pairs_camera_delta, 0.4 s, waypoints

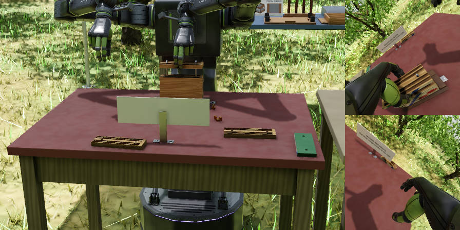R -253 -226 1892, 2 95 32, -16 32 -93, 69, tips 15 5 124, 24 88 126, 6 89 126, -10 41 66, -22 39 59. L 29 -207 1991, 0 94 35, 15 -34 93, 50, tips 14 -13 124, 23 -79 125, 6 -79 125, -10 -42 56, -22 -42 51. Base. Camera 616, -2 -95 -32

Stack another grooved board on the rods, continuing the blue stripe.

R: position x=+0 y=+0 z=+0 grip=-1 thumb thumb_x=+0 thumb_y=-1 thumb_z=+0 index index_x=+0 index_y=+0 index_z=+0 ring ring_x=+0 ring_y=+0 ring_z=-1 little little_x=+0 little_y=+0 little_z=-1 | L: position x=+1 y=+35 z=+12 grip=-15 thumb thumb_x=+2 thumb_y=-24 thumb_z=-4 index index_x=-1 index_y=+12 index_z=-2 middle middle_x=+0 middle_y=+12 middle_z=-3 ring ring_x=+0 ring_y=+0 ring_z=+0 little little_x=+1 little_y=+0 little_z=+0 | base forward=+0 left=+0 turn_left=+0.0
